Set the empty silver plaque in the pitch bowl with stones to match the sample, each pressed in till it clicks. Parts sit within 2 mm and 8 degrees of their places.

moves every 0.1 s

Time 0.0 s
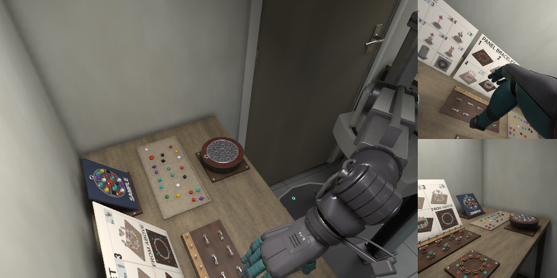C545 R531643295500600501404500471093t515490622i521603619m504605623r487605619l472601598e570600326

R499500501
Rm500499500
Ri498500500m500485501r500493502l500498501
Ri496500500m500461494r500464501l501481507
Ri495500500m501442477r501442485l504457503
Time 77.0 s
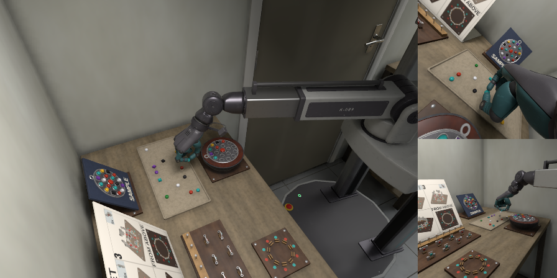C545 R481694414501600501415502447000t518537604i519558603m507533578r492529571l483531563e526643432

R544492529t500502498i501497499m500500499r500500498
R543494530501500498500m500500498r500500497
R543497529l501500499
R542501528501500498500
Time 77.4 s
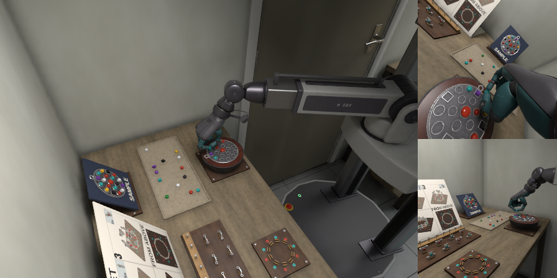C545 R499691426503600502415504447000t518537604i520558604m507534577r492529569l483531562e544641442

R536506524
R527509519
R516511512501500498500
R507510506
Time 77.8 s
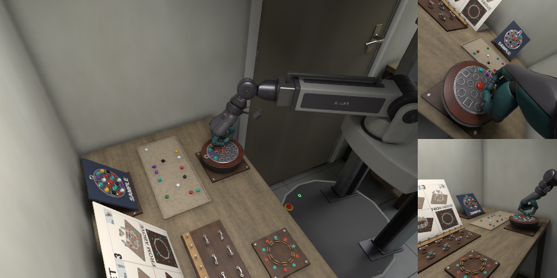C545 R512695435505600503415505448000t518537604i520558604m507534576r492529569l483531561e556643449

R502506502r499500499l500500501
Rm500500501r499500500l500500502
hold
hold
R499502500
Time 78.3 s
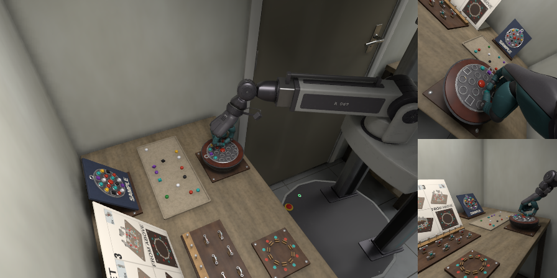C545 R512696435505600503415506448000t518537604i520558604m507533577r492529570l483531562e556644449

R499505500
R499507501
R499507501
R500509500
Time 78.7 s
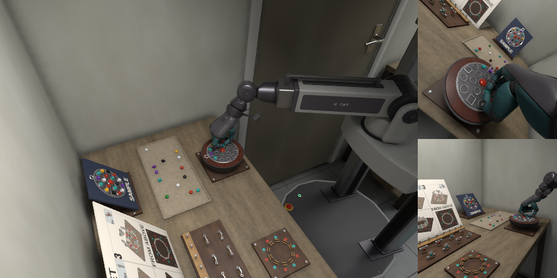C545 R512698435505600503415506447000t518537604i520558603m507533577r492529570l483531562e556646449

R499513500
R499512500
R499510500
R499503500t500501500
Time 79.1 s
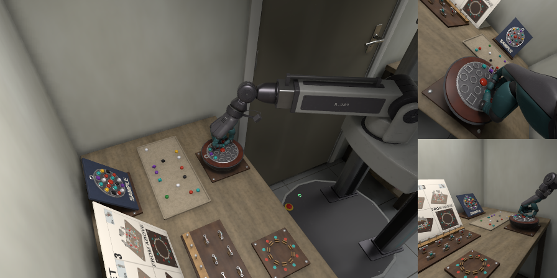C545 R512698435504600503415505448000t518537603i520558602m507533577r492529570l483531562e556646449

R499497500t500502500
R500496500i500496500m500500499r500500498l501500500
R500497500
Rt500503498i500496498
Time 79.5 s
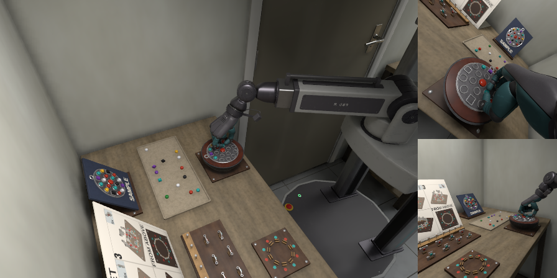C545 R512697435505600503415506447000t518537604i519558604m507534577r492529569l483531562e556645449

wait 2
R499500500t500501499i500499499r500500499
Rt500499500i501500500r500500501l500500501
R499496500i500501500r499500500l500500501
R498492501t500498500i500502500r500500499l501500500
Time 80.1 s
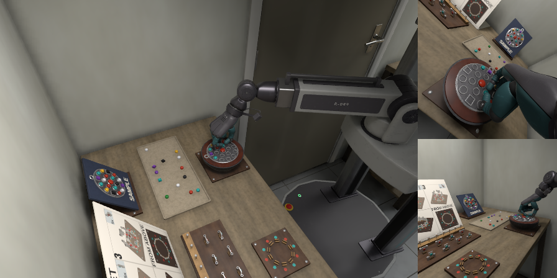C545 R512697435505600503415506448000t518536604i519558604m507533576r492529570l482531562e556645449

R489491502t500496501i499504501m500501504r500501502l500501502
R478493503t500497500i499504501m500500506r500501503l500501504
R465495504499504500500m500501506r500500505l500501505
R456497505499508501500i500501500m499501505r500500504l500501504
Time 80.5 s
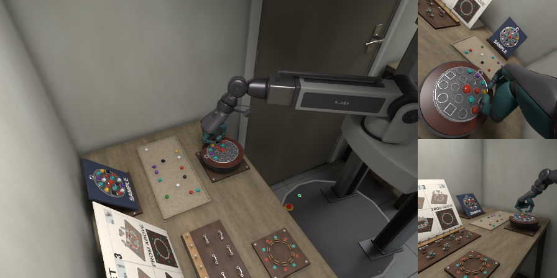C545 R504693436505600503414506449000t518533604i518562605m507534582r492530573l482531565e548642450

R451499506500510501500r500501503
R448501506500510502500m500501503r499501502l500501502
R446503507500510502500m500501502r499501502l500501502
R446505507500510502500m500501502
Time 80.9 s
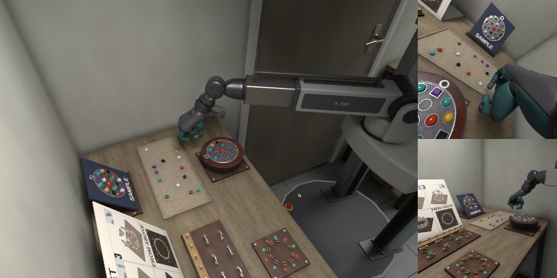C545 R479694439504600502407505464001t518533604i519563605m506535586r491531577l482532568e529642450

R447506506500510502500m500501501l500500502
R447507506500510502500
R448509506500510502500
R448511506500510502500l500500501
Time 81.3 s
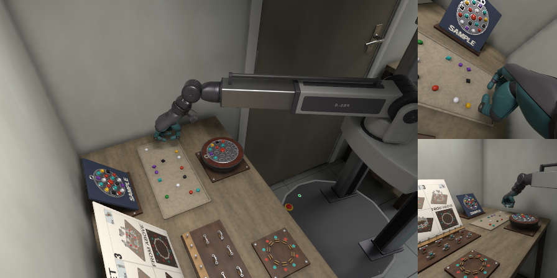C545 R457697441503600501403503478002t518533604i519562605m507536586r491531578l482532570e509645450

R450515506500510502500
R453517506500510502500
R462519505500510502500
R473521504500510502500
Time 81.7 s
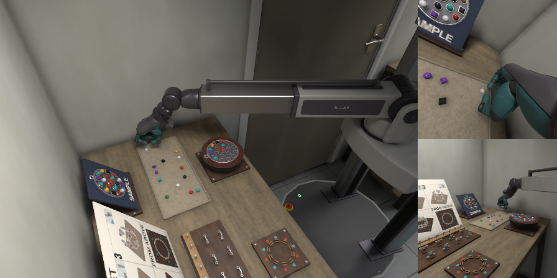C545 R440703443502600500401502490002t518533604i519562605m507536586r491531578l482532570e491651449

R485518502500507502500
R493513501500504501500
R498508500
hold
